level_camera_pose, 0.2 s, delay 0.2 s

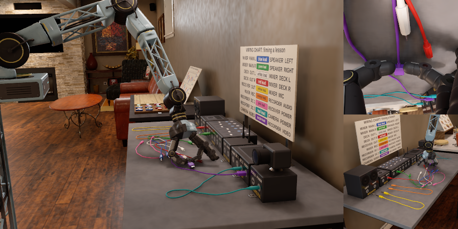R 61 456 1234, 20 90 -40, 97 -13 20, 12, tips 0 -22 159, 30 105 172, 0 14 161, -30 102 173. Camera 469, -1 20 98, 100 3 0
R515614558520590460597487520012t500500500i500500500m500500500r500500500

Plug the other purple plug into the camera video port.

R515609558520590460597488520000t500514492i500492504m500479486r500490504
